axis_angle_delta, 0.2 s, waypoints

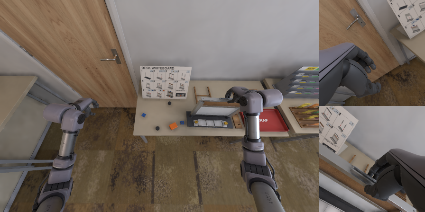R 561 -432 312, 2 1 -100, 100 -3 2, 16, tips 15 31 124, 22 62 125, 5 62 125, -12 43 55, -28 40 51. L 501 401 286, 1 0 -100, -100 0 -1, 33, tips 15 -22 124, 23 -71 126, 5 -71 126, -11 -40 66, -27 -38 59. Base. Head 0 63. Camera 223 0 885, 45 0 -89, 0 -100 0

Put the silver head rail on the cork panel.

right position: 0.1 0.0 -0.3; rotation: -0.22 -0.81 -0.55 0.1; gripper: 0.1; thumb: 0.3 2.6 -1.0; index: -0.1 -1.3 -0.5; middle: 0.0 -1.4 -0.6; ring: 0.0 0.0 0.0; little: 0.0 0.0 0.0
left position: 0.0 0.0 0.0; gripper: 3.4; thumb: 0.0 0.1 0.0; index: 0.0 0.1 0.0; middle: 0.0 0.0 0.0; ring: 0.0 0.0 0.0; little: 0.0 0.0 0.0
base: 0.0 0.0 0.0
